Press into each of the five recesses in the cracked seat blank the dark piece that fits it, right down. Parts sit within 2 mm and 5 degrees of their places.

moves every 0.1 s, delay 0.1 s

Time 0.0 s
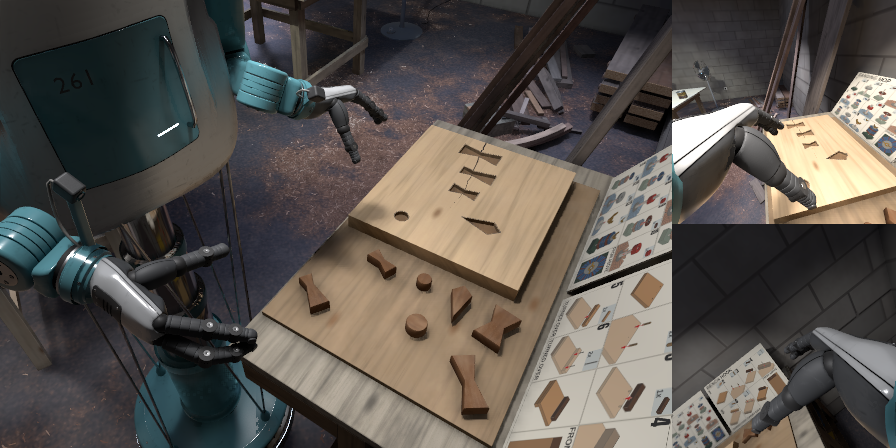C545 R470608331589525538536511407096t515488623i521606624m504606625e353621354 L513630437561577482457512411096t515512623i521394624m504394625e442617486

hold
B500502501
B499509504
B497518507
B496527511
B495535515
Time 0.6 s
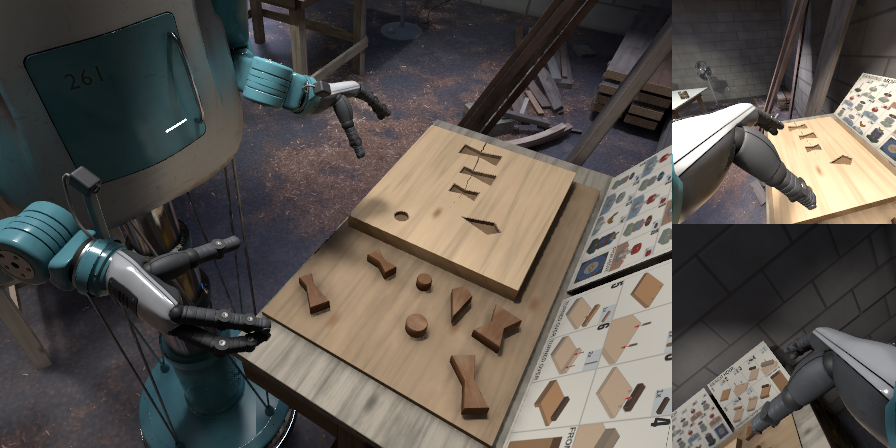C545 R474608336589525539537512408096t515488623i521606624m504606625e356621357 L516630443561577483459513410096t515512623i521394624m504394625e444617490

B494542518
B492548520
B491554523
B491558525
B490562526
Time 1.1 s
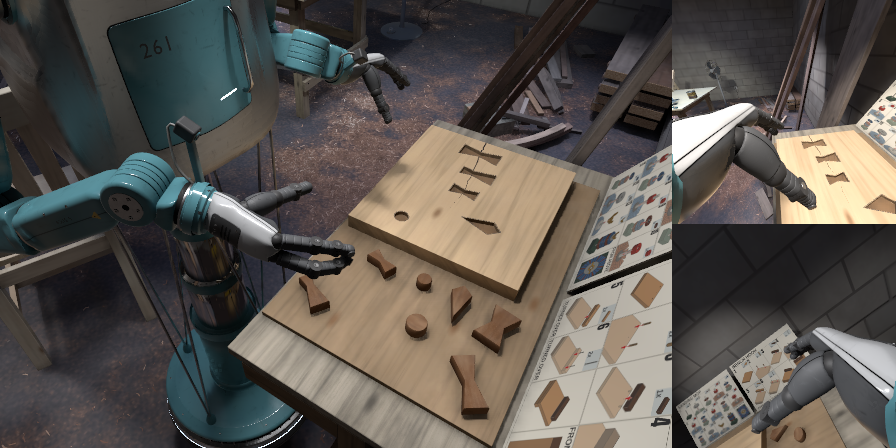C545 R497608363585525546544511411096t515488623i521606624m504606625e376621373 L530630473562577487466513407096t515512623i521394624m504394625e454617512

B489565527
B489566528
B489566529
B489566528
B490564527
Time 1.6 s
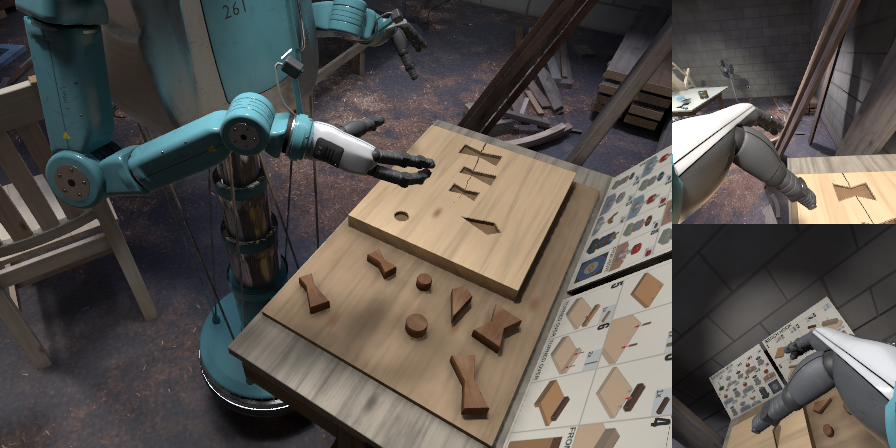C545 R527608408579525556555511417096t515488623i521606624m504606625e408621405 L547630521563577495477512403096t515512623i521394624m504394625e468617553

B491561526
B491557524
B492551522
B493545519
B494538516
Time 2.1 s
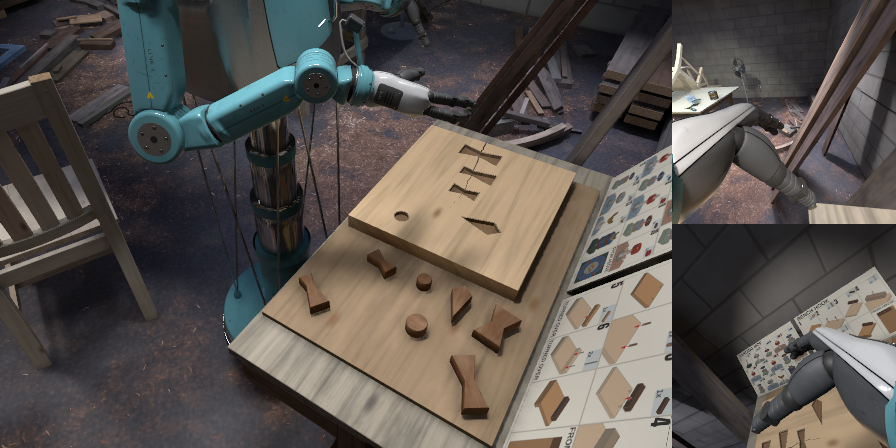C545 R547608444574525562562511422096t515488623i521606624m504606625e428621430 L556631558564577500486512402096t515512623i521394624m504394625e474617583

B495531513
B497523510
B498515506
hold
hold
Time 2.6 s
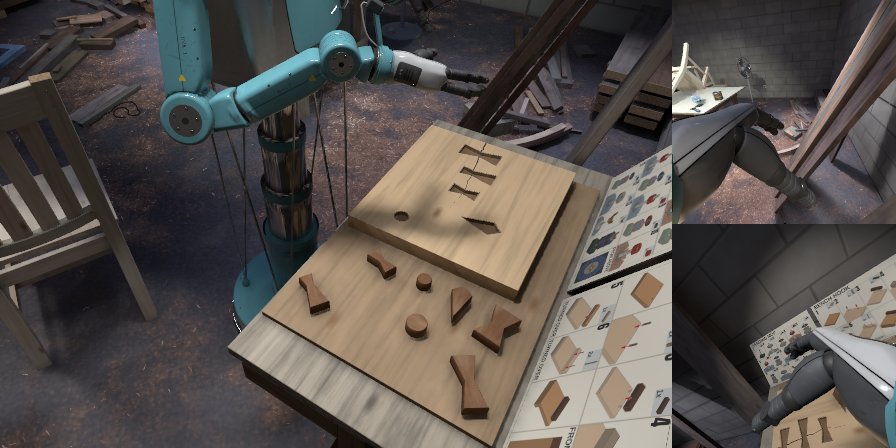C545 R553608458572525565564511424096t515488623i521606624m504606625e435621440 L559631572564577502489512401096t515512623i521394624m504394625e476617594

hold
hold
hold
hold
Ri499500500m500495500
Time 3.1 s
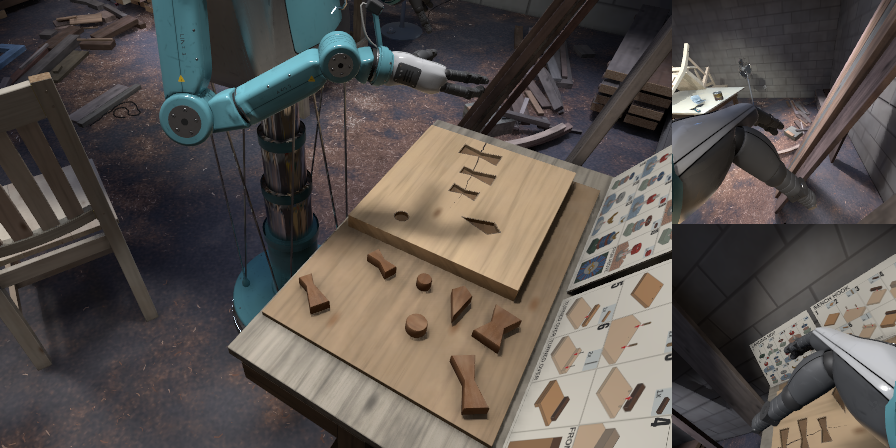C545 R553608457572525565564511424096t515488623i521606624m504606625e434621440 L558630571564577503489512401096t515512623i521394624m504394625e476617594

Ri497500500m500471496
Ri495500500m501446477
Ri495500500m502446460
Rm502466454
Rm501488469
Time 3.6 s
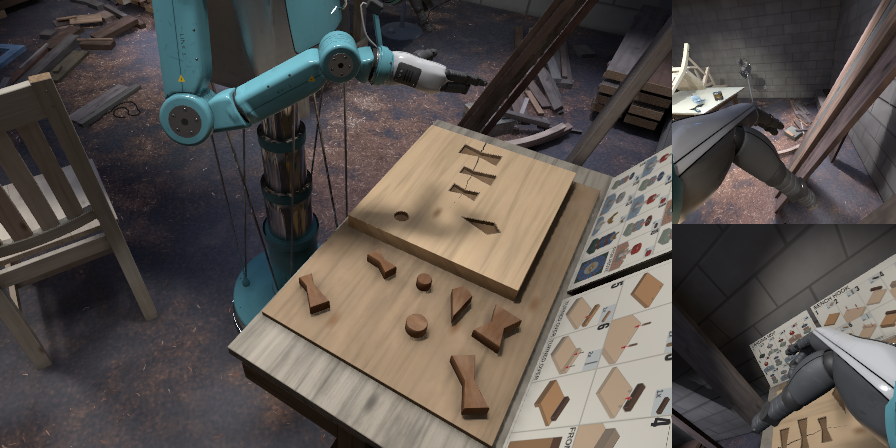C545 R553608457572525565564511424072t515488623i516605624m506546589e434621440 L558630571564577503489512401096t515512623i521394624m504394625e476617594

Rm500499488
Rm500500496
hold
R500501500 L500501500
R500504500e500506506 L500504500e500504500
R500511500e501515512 L500511500e500511500
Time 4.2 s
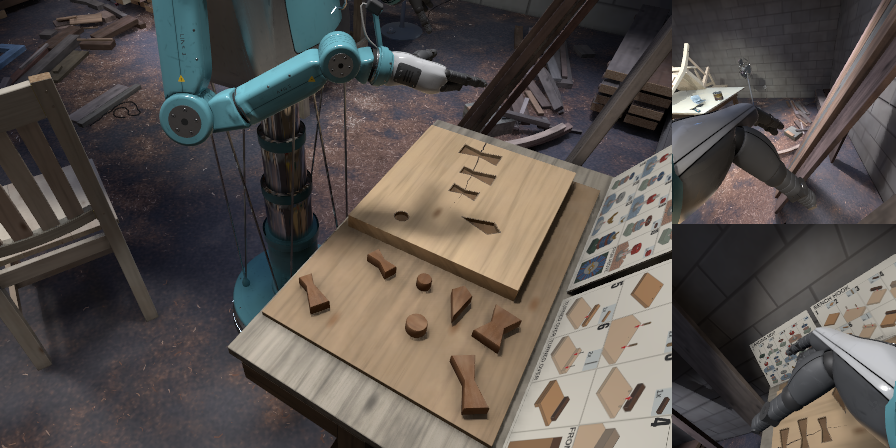C545 R553608457572525565564511424072t515488623i515605624m506544574e434621441 L558631571564577503489512401096t515512623i521394624m504394625e475617594

R500518500e501522514 L500518500e500518500
R500523500e501525514 L500523500e499520500
R500527500e500525513 L500526500e499520501
R500526499e500524510 L500525500e499520501
R500522500e501523508 L500522500e500520500
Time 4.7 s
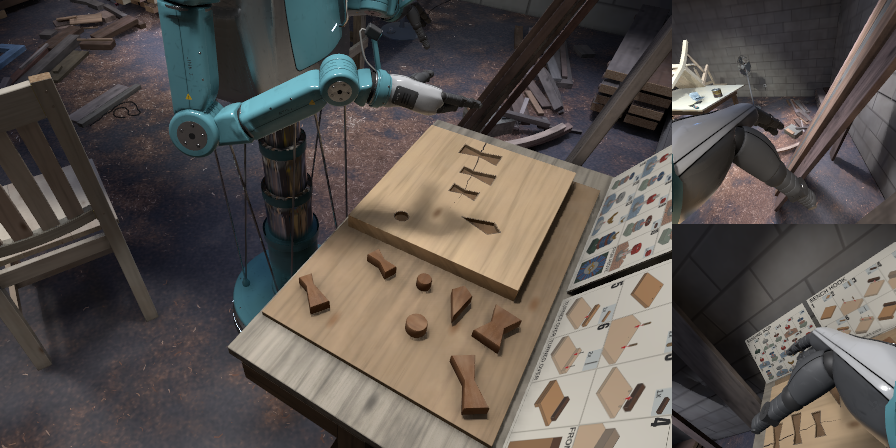C545 R553621457572525565564511424072t515488623i515605624m506544574e434634448 L558644571564577503489513401096t515512623i521394624m504394625e475627594

R500520500e502522507 L500520500e500520500
R500522500e501522506 L500521500e500520500
R500521500e502522506 L500521500e500520500
R500520500e502522506 L500521500e501520500
R500520500e502522507 L500521500e501520500
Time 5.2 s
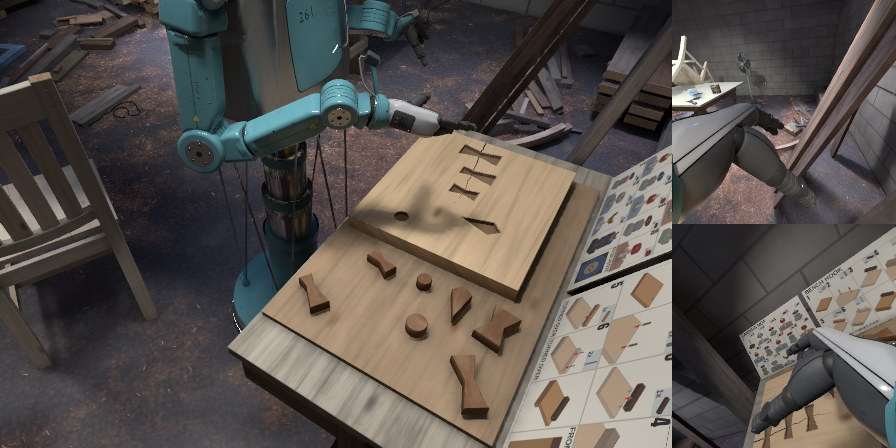C545 R553631457572525565564511424072t515488623i515605624m506544574e435644450 L558654571564577503489512401096t515512623i521394624m504394625e475636594

R500521500e502522508 L500521500e500520500
R500519500e503522508 L500519500e501520500
R500513500e505521507 L500513500e502519499
Re504512507 L500506500
hold
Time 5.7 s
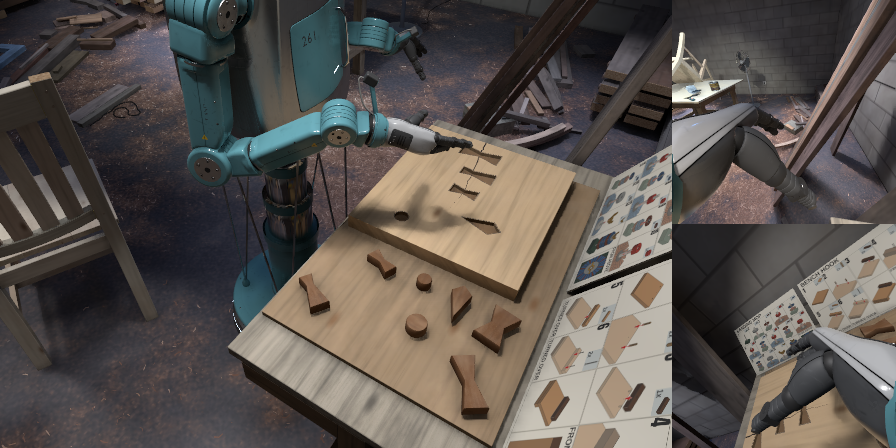C545 R553640457572525565564512424072t515488623i515605624m506544574e436656454 L558663571564577503489513401096t515512623i521394624m504394625e475647595

hold
L500501500
hold
hold
hold
hold
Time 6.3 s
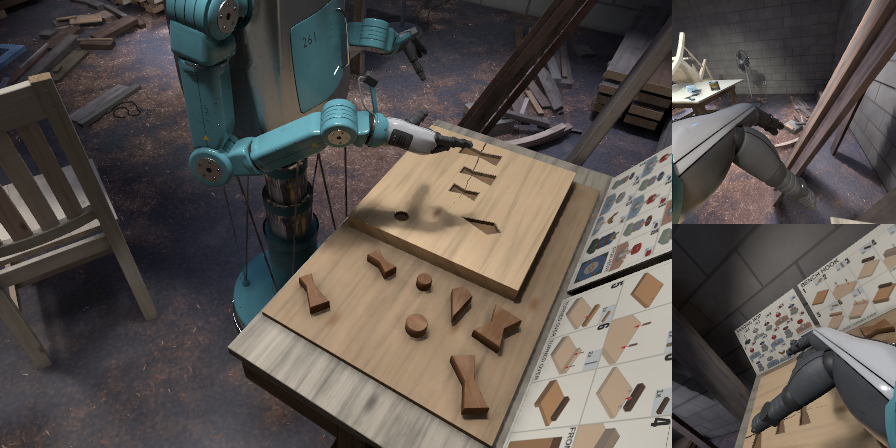C545 R553640457572525565564511424072t515488623i515605624m506544574e437656455 L558663571564577503489512401096t515512623i521394624m504394625e475647594

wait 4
R501502492498499502500t500504501i500491502e500498483
R501504483496497503500t500509502i500485502e502496468
R502507472494494505500t500511501i500484501
R503509464492493507500t500513500i500488500
R504512456489491509500t500511500i500489500
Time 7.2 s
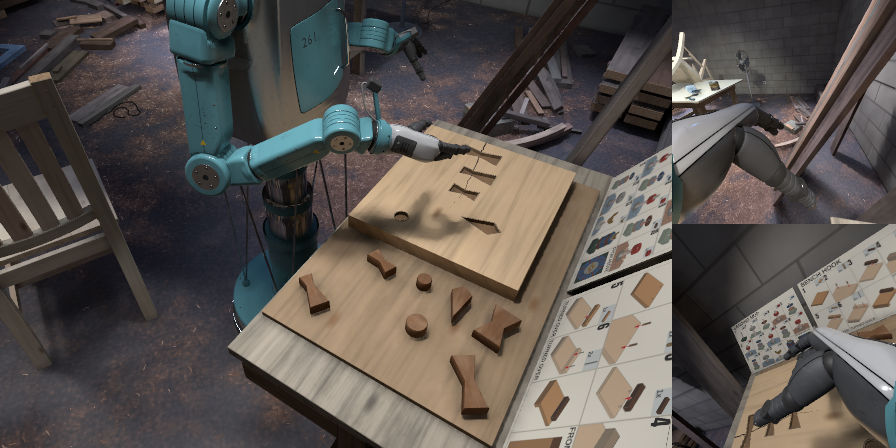C545 R553642450568532567567510427057t515495625i515592626m506544574e437655443 L558663571564577503489512401096t515512623i521394624m504394625e475647594

R505514450487490509500t500511500i500495500
R505516447487490509500t500505500i500495500
R504517448487490508500t500504500
R504519450486491508500t500503500
R504521451486491507500t500504500
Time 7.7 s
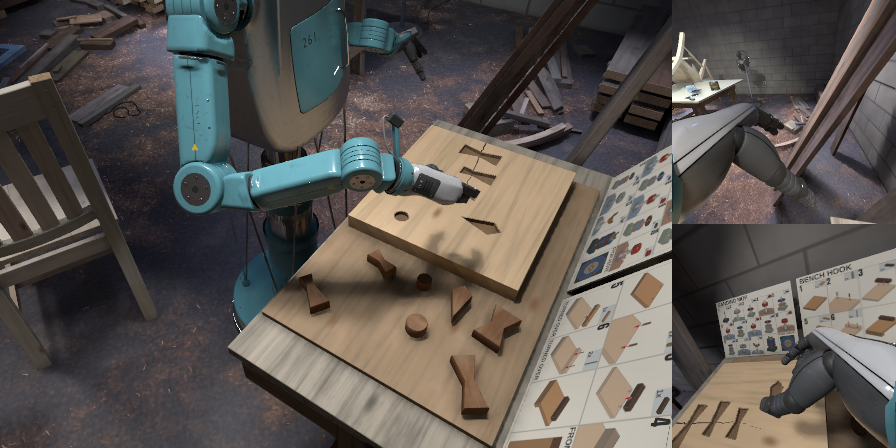C545 R555652421546559566579506439039t515509625i515581626m506544574e443639412 L558663571564577503489512401096t515512623i521394624m504394625e475647594

R504524452486491506500t500504500
R504526454486491506500i500496500
R503529458487492505500t500509499i500488499m500500497
R503532463488493504500t500501500i500498500m500499500
R502531473491495503500i500504500
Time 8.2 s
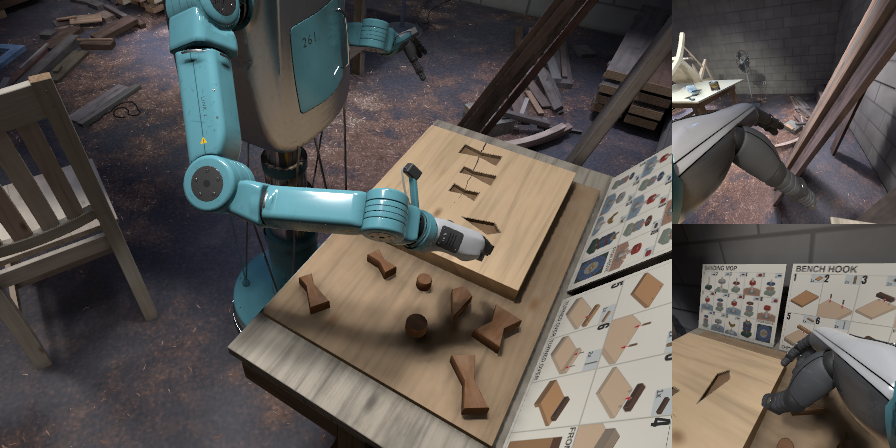C545 R556665398531576557587502451031t515514624i515577625m506544574e452632405 L558663571564577503489513401096t515512623i521394624m504394625e475647594

R502527483494497502500m500500502
R501522490496498501500i500504500
R500517496
R500510498
R500505500
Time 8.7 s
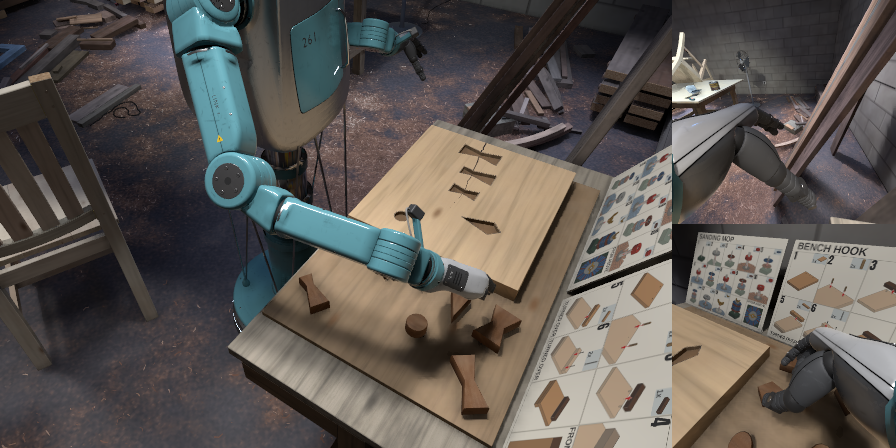C545 R557678389525582551590500457033t515514625i515580625m506544575e459632407 L558663571564577503489512401096t515512623i521394624m504394625e475647594

R500501500
hold
hold
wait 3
R500500499
hold
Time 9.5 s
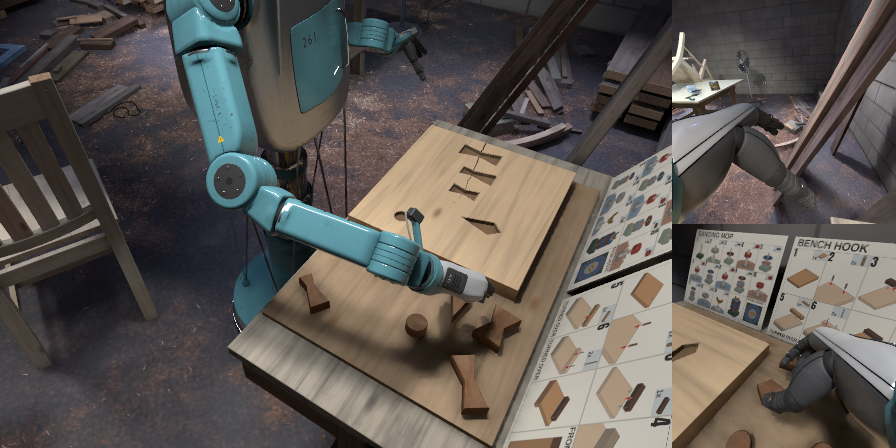C545 R557680389525583551590500456033t515514625i515580625m506544575e460632407 L558663571564577503489512401096t515512623i521394624m504394625e475647594

R500500500
hold
R500501500
R500506500
R499511501
R499516502
R500519501
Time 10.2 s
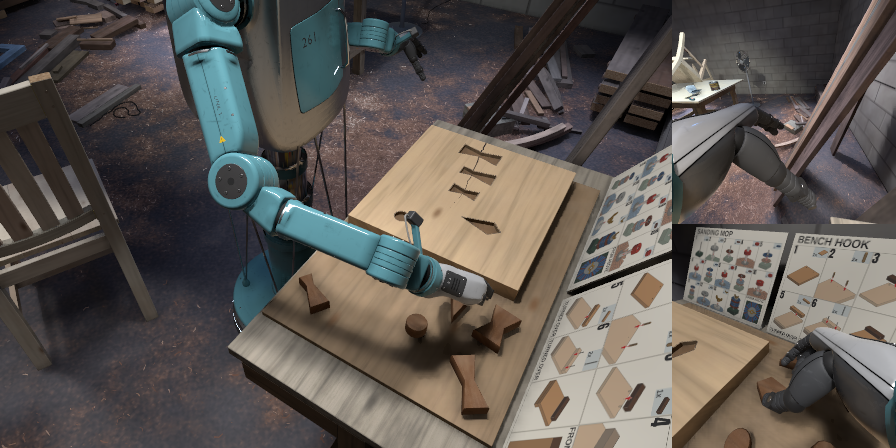C545 R557682389525582551590500456033t515514625i515580625m506544575e460633408 L558663571564577503489512401096t515512623i521394624m504394625e475647594

R500518501
R500514500t500504500i500497500
R500510500t500506500i500495500
R500506500
Rt500505500i500495500
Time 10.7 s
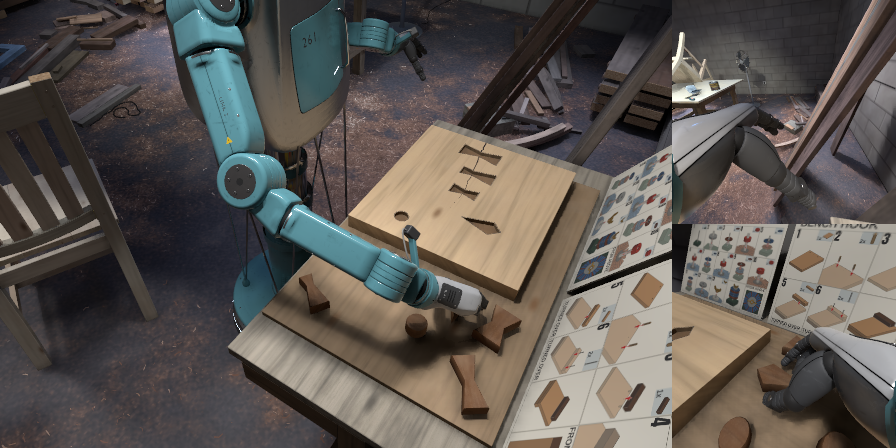C545 R556690389525582551590500456029t515516625i515578625m506544575e463634411 L558663571564577503489512401096t515512623i521394624m504394625e475647594

Rt500504500i500495500
Rt500504500i500495500
Rt500504500i500495500
Rt500504500i500495500
Rt500505500i500495500
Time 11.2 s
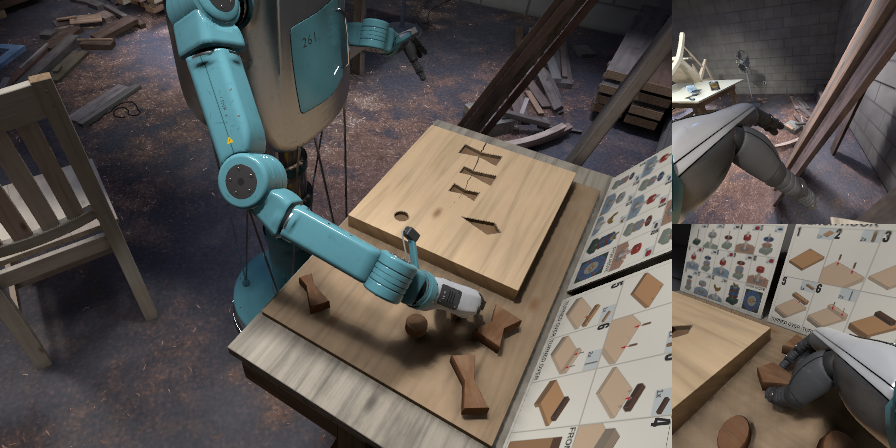C545 R556691389525582551590500456020t515523625i516571625m506544575e463635411 L558663571564577503489512401096t515512623i521394624m504394625e475647594

Rt500505500i500495500
Rt500502499i500498499
Rt500505498i500494498m500500498
Rt500509497i501491497m500500497
Rt500510498i501490498
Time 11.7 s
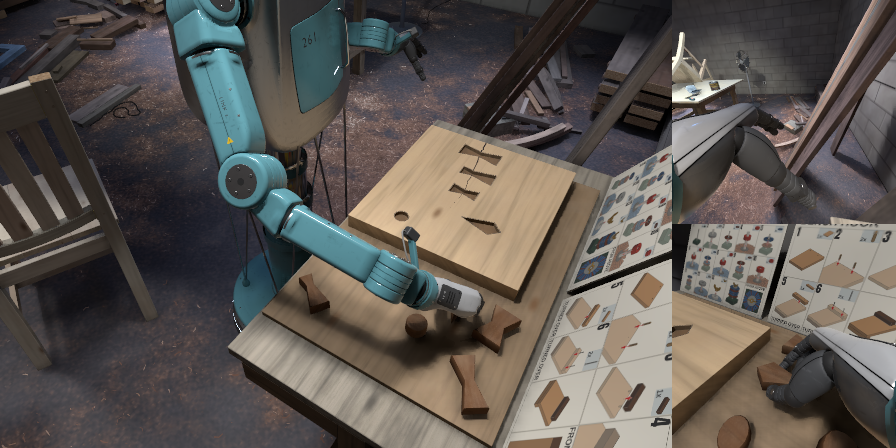C545 R556691389525583551590500456015t515525624i515567625m506544573e463635411 L558663571564577503489512401096t515512623i521394624m504394625e475647594

R500497500m500500497
R500494500t501510498m500500497
R500489499m500500497
R500484500m500500497
R500481500i501490498m500500497
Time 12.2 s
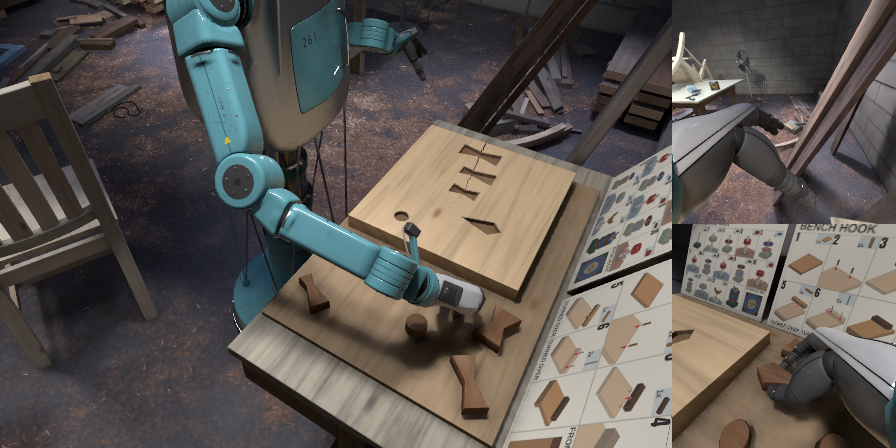C545 R557686389525583551590500456014t515526624i515567625m506544569e461634409 L558663571564577503489512401096t515512623i521394624m504394625e475647594

R500480500t501512497i501489497m500500497
R500483500i501488497m500500497
R500488501i502488497m500500497
R500493500m500500497
Rt501513497m500501498
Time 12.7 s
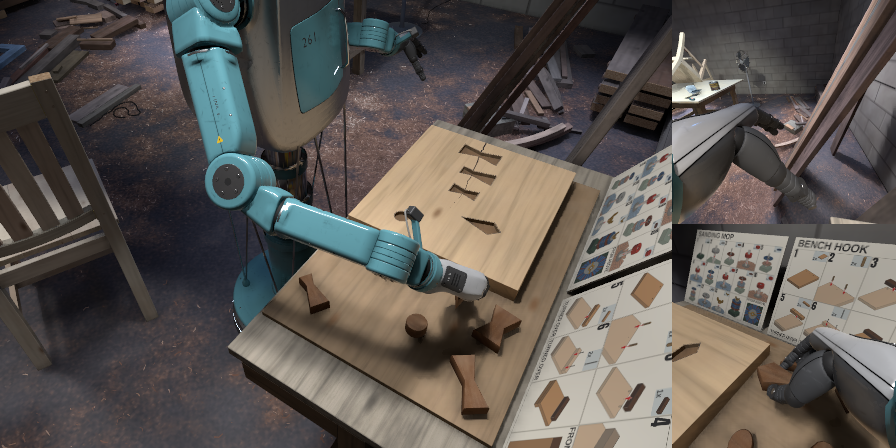C545 R556679389525583551590500456014t515526624i515567625m506544564e459632407 L558663571564577503489512401096t515512623i521394624m504394625e475647594

hold
R500500500i501487496
hold
hold
R501496502500502500500
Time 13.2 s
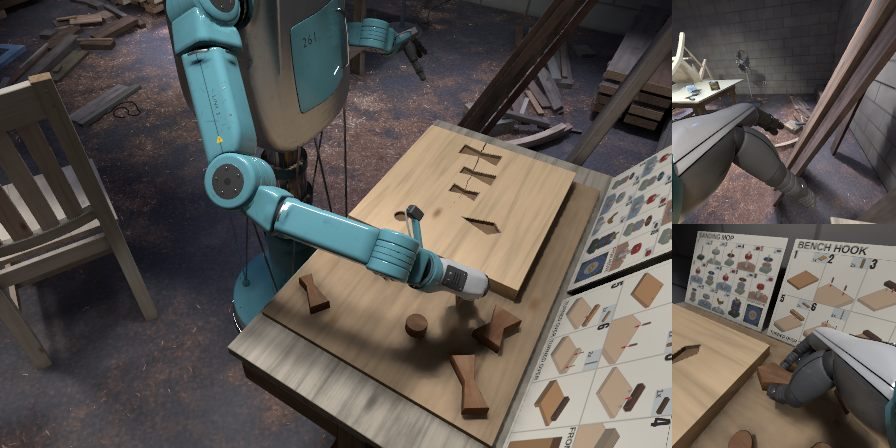C545 R557679389525583551590500456014t515526624i515566625m506545563e459632407 L558663571564577503489512401096t515512623i521394624m504394625e475647594

R502493505500505500500
R502493509500509501500
R504493513500513501500
R505494516499516500500
R506495519500518499500
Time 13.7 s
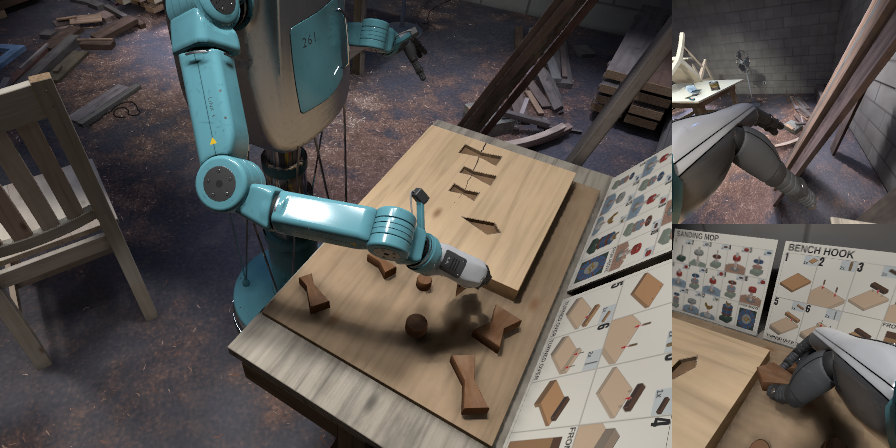C545 R558675394532583546582501443014t515526624i515566625m506545563e455634407 L558663571564577503489512401096t515512623i521394624m504394625e475647594

R507496520500519499500
R508497519500519500500
R507497518500519500500
R507498519500519500500
R507499519500520500500
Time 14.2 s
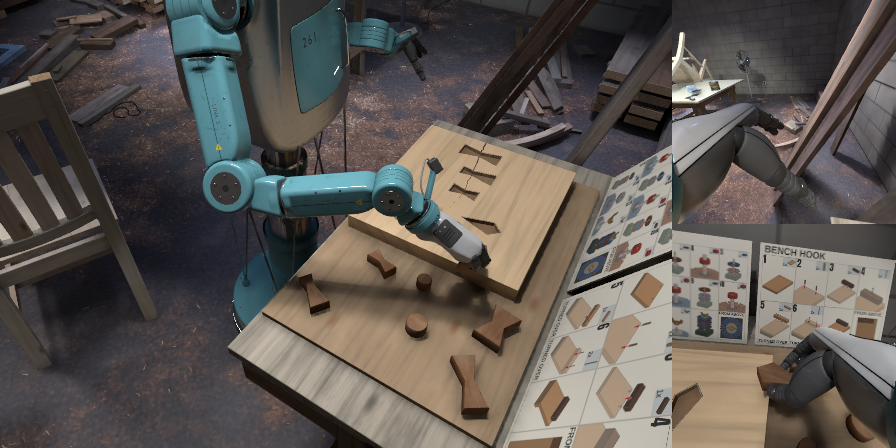C545 R562673403546583532557500418014t515526624i515566625m506545563e454643418 L558663571564577503489513401096t515512623i521394624m504394625e475647594

R507499519500520500500
R508500519499519500500
R508501519499519501500e518506527
R508501520500519501500e519501516
R508500520500519500500e520497510
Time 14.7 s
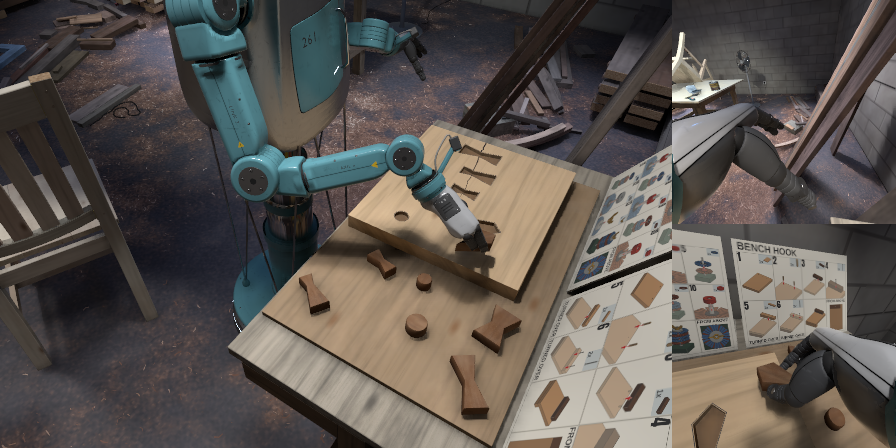C545 R567673413554583514524500403014t515526624i515566625m506545563e462650435 L558663571564577503489512401096t515512623i521394624m504394625e475647594

R508501519500519500500e522495508
R508501519500519501500e525493508
R508501519500519501500e528492512
R508501519499519500500e528492520
R508502520500519500500e529491524
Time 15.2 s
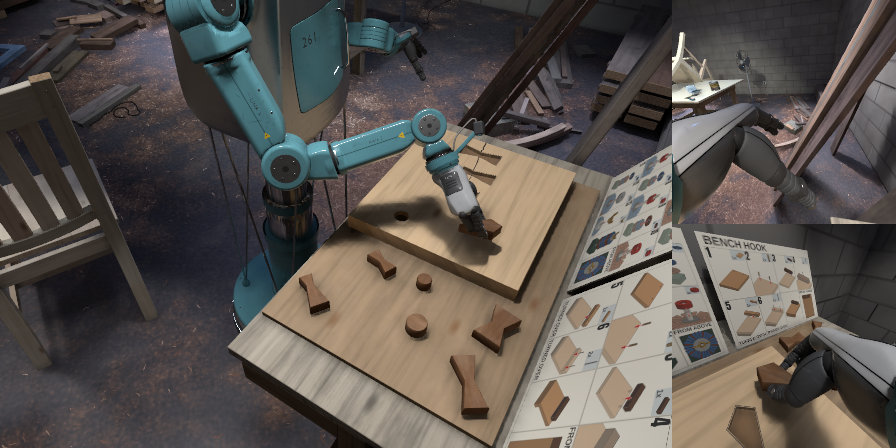C545 R571674423555583491485499401014t515526624i515566625m506545563e477647443 L558663571564577503489513401096t515512623i521394624m504394625e475647594

R509503520500519500500e531487519
R509504520500519501500e533482515
R509505519500519501500e533478515
R508506517500517500500e530477516
R506507514500514500500e526478516
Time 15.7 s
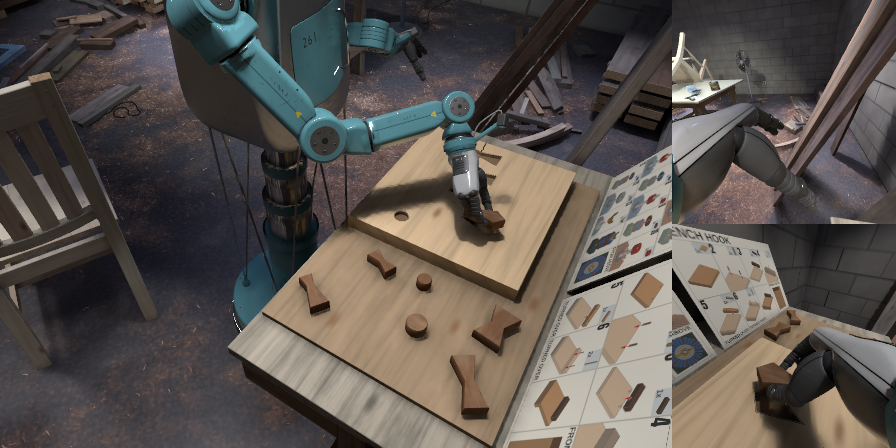C545 R576676433549583473452499412014t515526624i515566625m506545563e494637453 L558663571564577503489513401096t515512623i521394624m504394625e475647594

R504510510501509500500e518484513
R502511505501505500500e510490508
R500509502e505495502
R500504500e502498499
Re501500497
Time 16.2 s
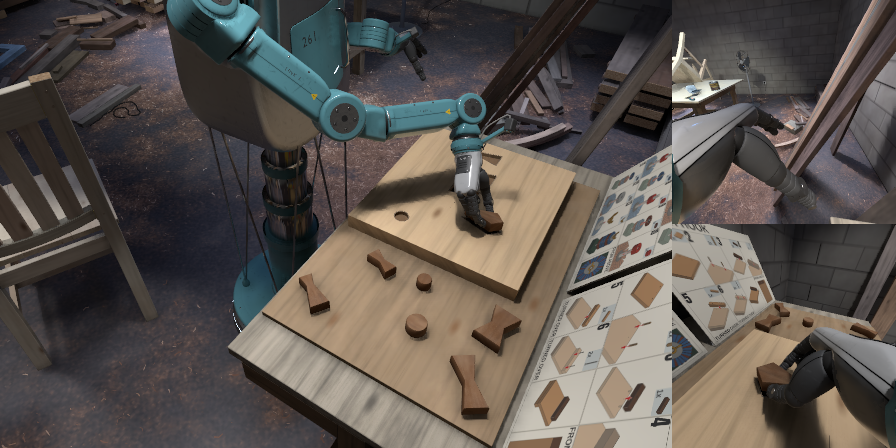C545 R576680436546583469444500417014t515526624i515566625m506545563e499632457 L558663571564577503489512401096t515512623i521394624m504394625e475647594

hold
R500501500
hold
hold
R499501502499500500500
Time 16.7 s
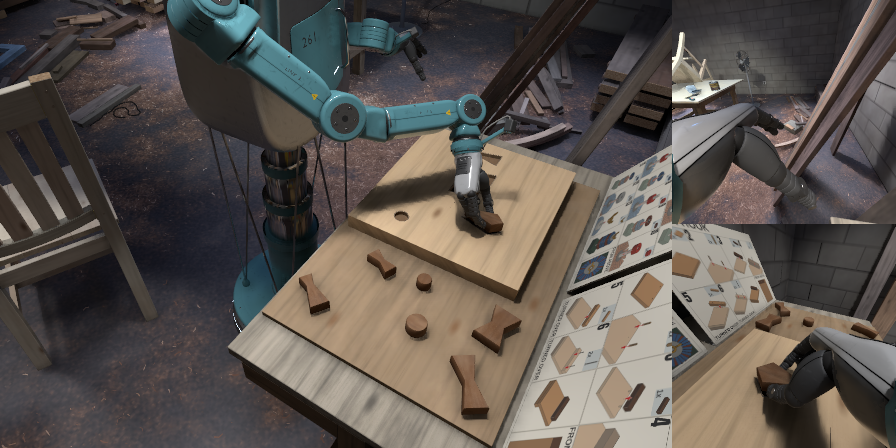C545 R577681436546583469444500417014t515526624i515566625m506545563e499632456 L558663571564577503489512401096t515512623i521394624m504394625e475647594

R499502503
R499503502e502498499
R500503500e502497497
R500503499e502498497
R500503500e502498498
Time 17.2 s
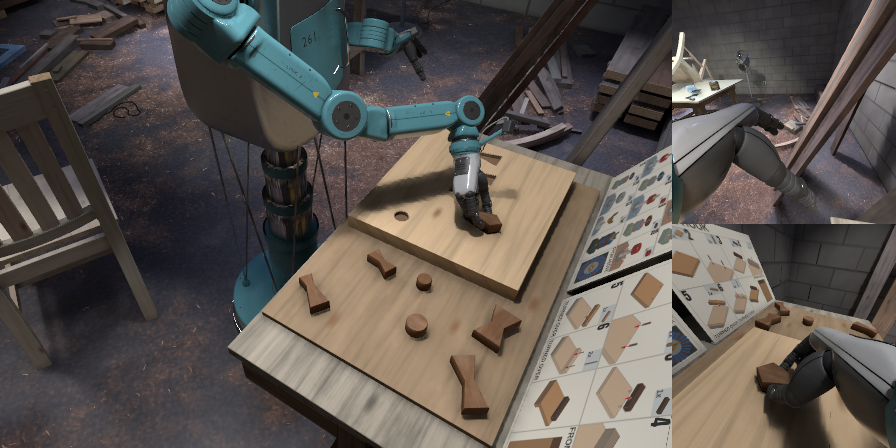C545 R576682436546583468444499417014t515526624i515566625m506545563e500631456 L558663571564577503489512401096t515512623i521394624m504394625e475647594

R500503500e502498498
R500503500e502498498
Re502499498
R500501500
hold
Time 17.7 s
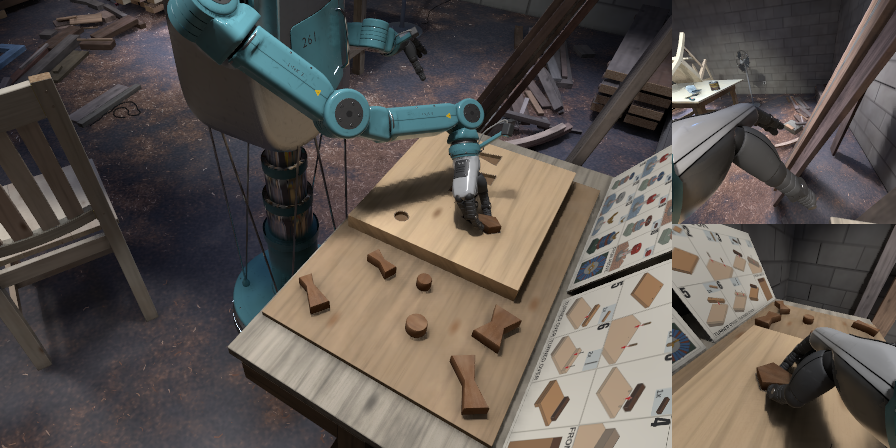C545 R576684436546583468444499417014t515526624i515566625m506545563e501630455 L558663571564577503489513401096t515512623i521394624m504394625e475647594

hold
R500502500
R500504500e502497499
R500505500e503496498
R500506500t500510498i502490498e503497499
R500507499t500503499i501496499e502498501
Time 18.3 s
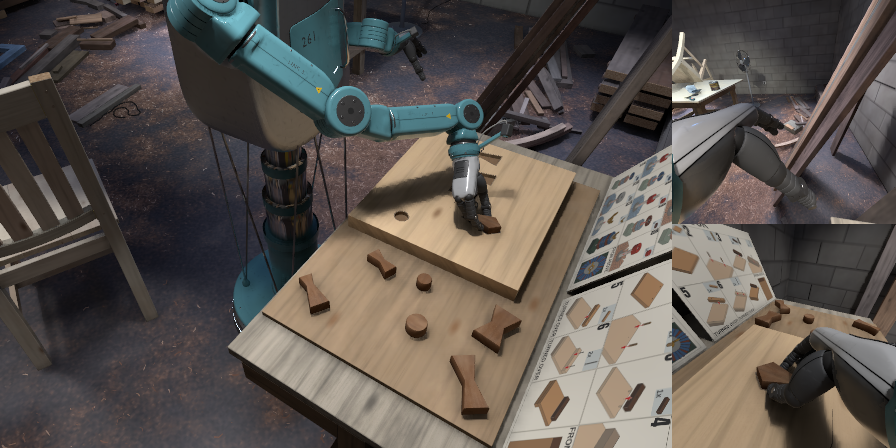C545 R576684437547582468444499417013t516527624i515567625m506545563e501629454 L558663571564577503489512401096t515512623i521394624m504394625e475647594

R500508499t500499500i500500499e502498501
Rt499498500i499501500e502498500
R500506499t499497500i500502500
R499504498t499496501i500502501
R499503499t499492501i500506501m500500502e502497498
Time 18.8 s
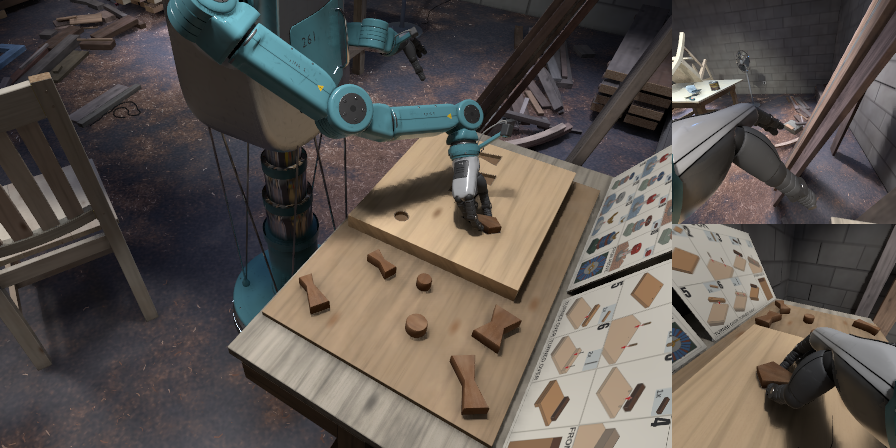C545 R576684437547582468444499417015t517526624i515568625m506545563e502628453 L558663571564577503489512401096t515512623i521394624m504394625e475647594

Rt498486501i499512501m500499505e502497499
R500503499t497485500i499514500m500500506
Rt497486500i499514500m500500506
Rt497490500i500510500m500500506
Rt497493500i500506500m500499505
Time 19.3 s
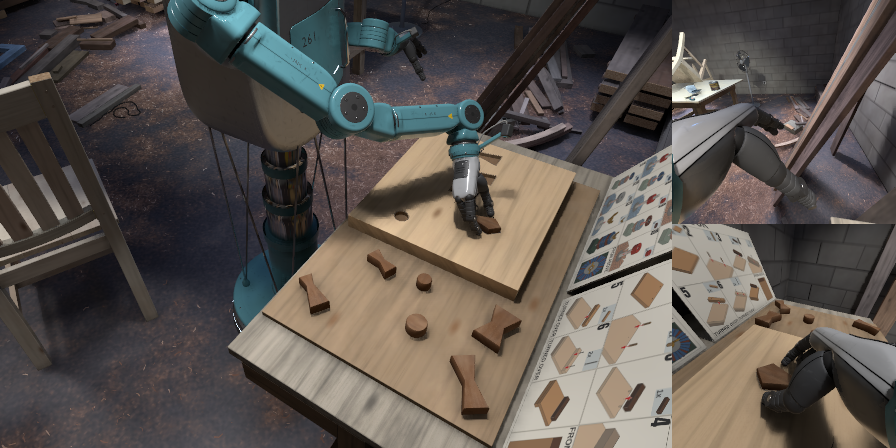C545 R576684436547582468444499417034t517513624i515581625m506545570e502628453 L558663571564577503489512401096t515512623i521394624m504394625e475647594

R499498500t497499500i500502500
R499492499t498508500i500493500m500500501e500498491
R495485494500498500500t500515499i501486499m500500497e495501477
R487481487500495500500t501517498i501484499
R476484477500490501500t501497500i500500501m500500501
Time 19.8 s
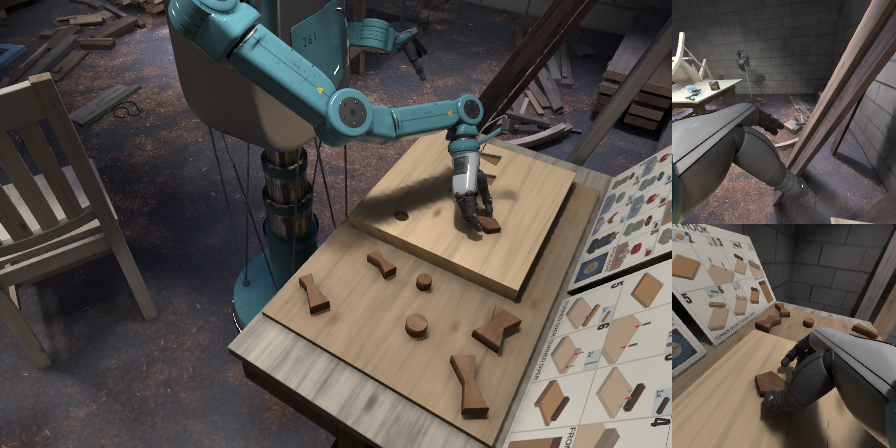C545 R575679435547583469446499416024t515520624i516576625m506544572e501628448 L558663571564577503489512401096t515512623i521394624m504394625e475647594

R468489468501486501500t500492501i499506501
R463494464501484502500
R462496462501483502500e448499442
R461499462501482501500e446492446
R461502463501483501500e444487453
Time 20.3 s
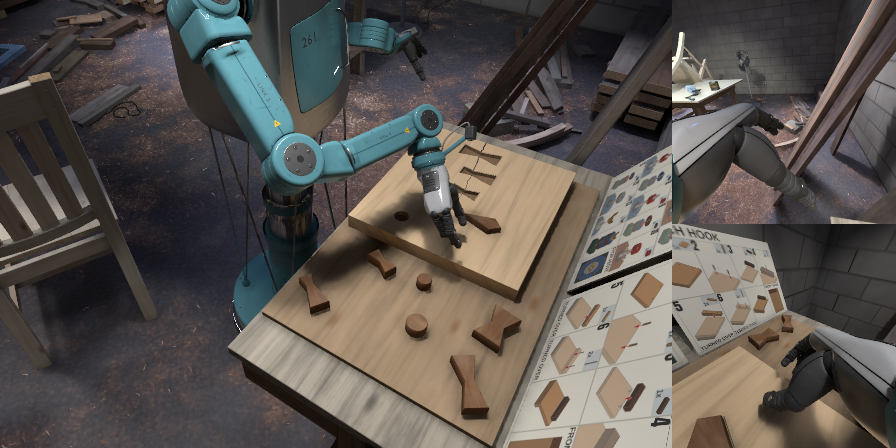C545 R555675416552584486475500403031t515515625i515579626m506544574e473631412 L558663571564577503489512401096t515512623i521394624m504394625e475647594

R465505467500485502500e449484464
R471507472500487502500e457484473
R479509480501490501500e468488483
R486511486501494500500e479492490
R493508492500497500500e490496496
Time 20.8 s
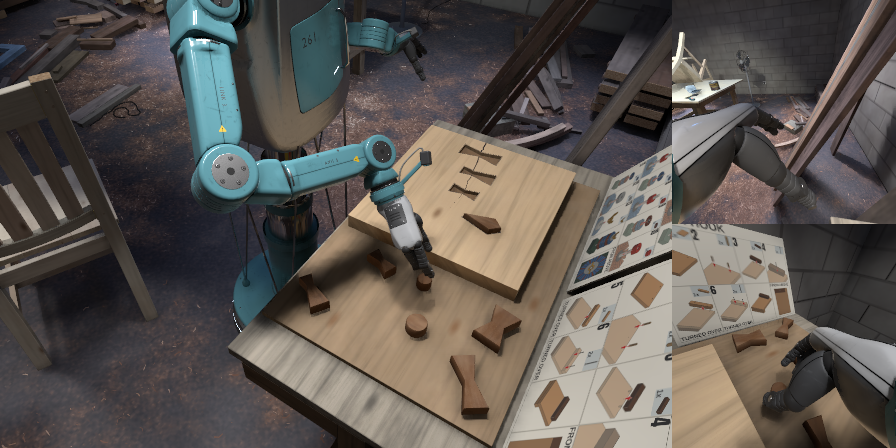C545 R541678403552585498495500400031t515515625i515579626m506544574e454625400 L558663571564577503489512401096t515512623i521394624m504394625e475647594

hold
R500501500
R500501500
hold
hold
R501505500
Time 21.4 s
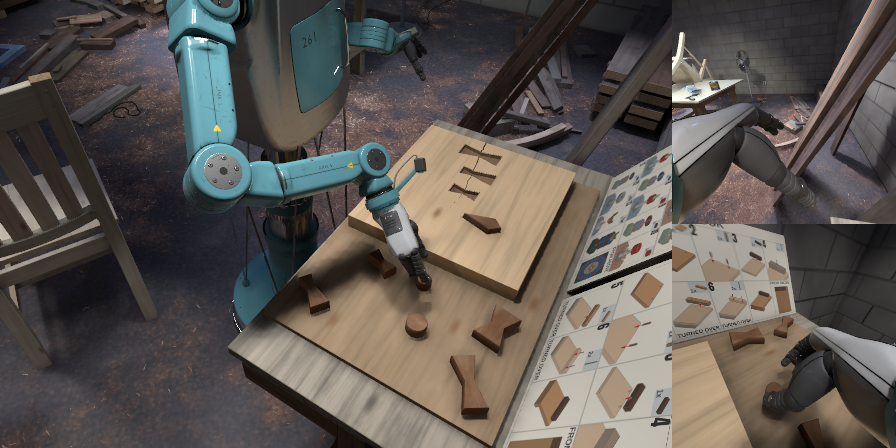C545 R540680402552585498497500400031t515515625i515579626m506544574e452624399 L558663571564577503489512401096t515512623i521394624m504394625e475647594

R501511500
R500517500
R500519500
R500517500
R500514501t500504500i500497500
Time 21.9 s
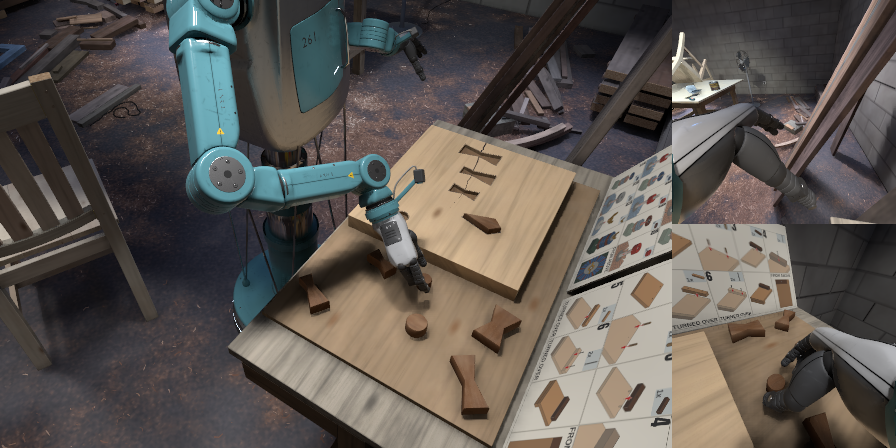C545 R540687402552585498497500400031t515515625i515579626m506544574e452626401 L558663571564577503489512401096t515512623i521394624m504394625e475647594

R500509500t500506500i500495500
R500505500t500506500i500494500
R500502500t500505500i500494500
Rt500504500i500494500
Rt500504500i500493500
